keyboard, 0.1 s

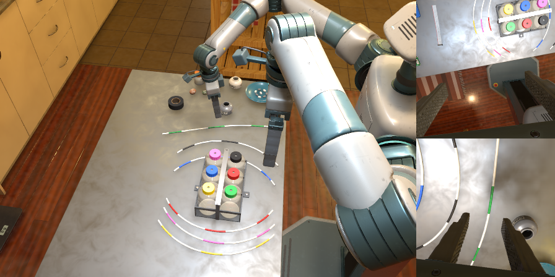R 33 1053 1115, 16 99 2, -12 0 99, 53. L 140 630 577, 0 100 0, 20 0 98, 128. Camera 1167, 0 74 67, 100 0 0

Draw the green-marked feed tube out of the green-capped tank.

R> d1 r6
